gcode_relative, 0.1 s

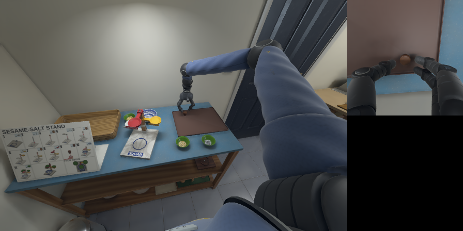R 872 -442 73, -1 -1 -100, 35 94 -1, 45, tips 0 -35 176, 15 33 178, -15 33 178. Base. Head -22 40. Camera 137 -39 702, 71 -28 -65, -37 -93 0

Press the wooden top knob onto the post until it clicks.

G91 G1 X-0.2 Y0.1 Z-0.4 A0.0 B0.0 C0.0 S45.5
